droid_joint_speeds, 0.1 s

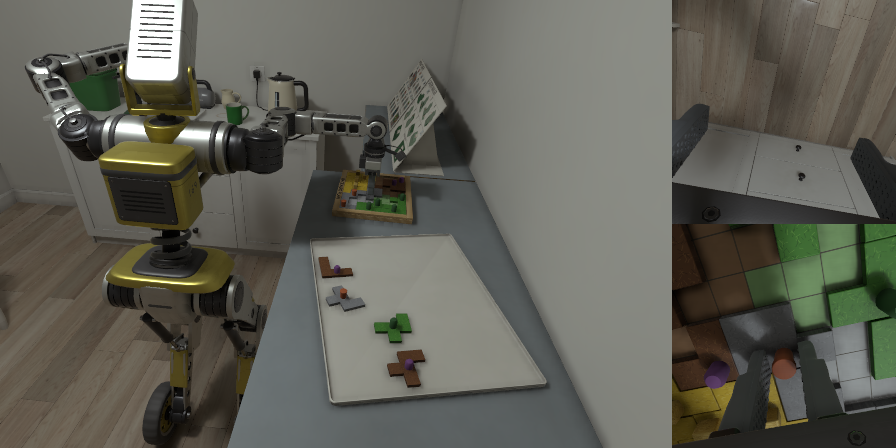R joints 85 -7 89 102 95 92 -3, 341 -496 39, 0 0 -100, -100 3 0, 23. L joints 116 48 -101 90 -73 98 -138, 469 254 195, 0 0 -100, 0 100 0, 110. Torso joints 363. Base. Camera -833 -462 644, 84 5 -54, 9 -99 4

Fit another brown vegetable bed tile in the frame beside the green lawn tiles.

[0.04, 0.00, -0.04, 0.01, -0.05, 0.04, -0.01, 0.73, 0.00, 0.00, 0.00, 0.00, 0.00, 0.00, 0.00, 0.00, 0.000, 0.000, 0.000, 0.00]
